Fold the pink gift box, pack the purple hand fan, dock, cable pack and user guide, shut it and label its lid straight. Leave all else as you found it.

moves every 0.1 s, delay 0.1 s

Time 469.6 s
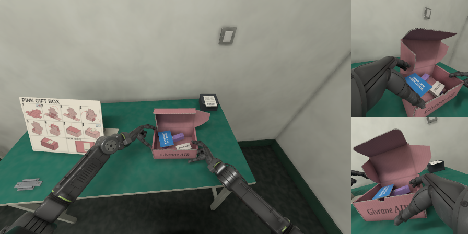C546 R520648334417546532526480594081t513490603i520589604m505590605r492534555l483533550e589620236 L468634345575566505491518402081t513511603i521412605m505410605r492466555l482468550e403612252

Li499499500
L496500502
hold
hold
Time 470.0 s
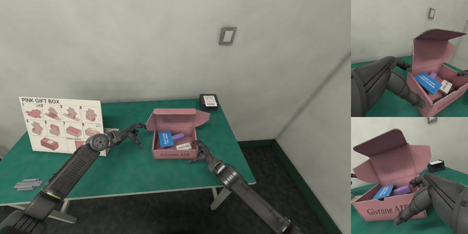C546 R520648334417546533526480594081t513490603i520589604m505590605r492534555l483533550e589620236 L462634347575566504491517402081t513511603i520411604m505410605r492466555l482468550e401611253

hold
Rm493493502
hold
L502500500
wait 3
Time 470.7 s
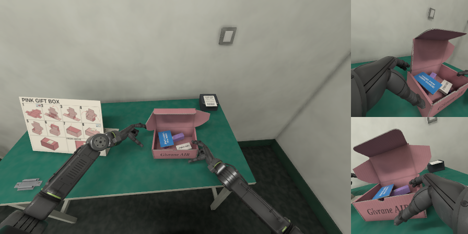C546 R520648334417546533526480594081t513490603i520589604m505589605r492534555l483533550e589620236 L462634347575566504491517402081t513511603i520411604m505410605r492466555l482468550e402611253

hold
hold
hold
Rm493492501
hold
hold
hold
hold
hold
hold
hold
hold
hold
hold
Rm493493501
hold
hold
hold
hold
Rm493494501
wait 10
R509487501497498499500 L486501493500497498500
R519472504497495497500 L475502485501493495500
R533467509497491494500m494495501 L482505470501487490500
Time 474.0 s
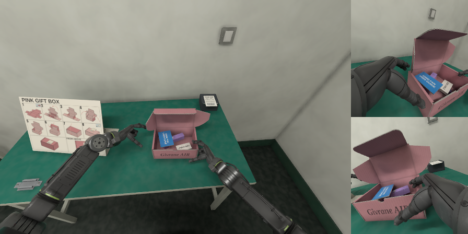C546 R523645334418548530523481595081t513490603i520589604m500584606r492534555l483533550e595616237 L458635345577564507494518402081t513511603i520411604m505410605r492466555l482468550e399610248

R545472512498488492500m500501500 L502507458501482486500
R553481515498486490500m504505499 L523508456501481485500
R557487518498486489500m505506499 L536508462502482486500
R558489524498487489500m505504499e529415550 L544509477502488490500
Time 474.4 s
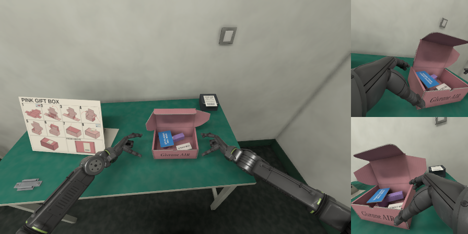C546 R538637339420557516505481598081t513490603i520589604m502588606r492534555l483533550e614592253 L462637332582551525518518403081t513511603i520411604m505410605r492466555l482468550e404617229

R557489530498488490500 L548511491501493494500
R545489539498491492500m502501500 L543518504
R528489548499494494500 L535526510500499499500
R505492553 L520529509
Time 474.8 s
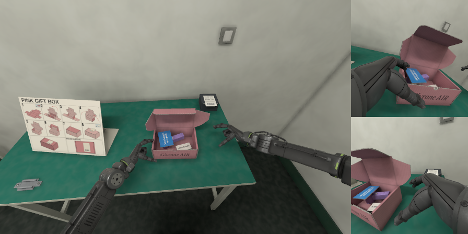C546 R554634351424565506492482598081t513490603i520589604m505590605r492534555l483533550e614572269 L477643332583546531525518405081t513511603i520411604m505410605r492466555l482468550e421625226

R487495552 L508526505
R472498534 L500516500
R464500511 L499508499r500501500
R471502484
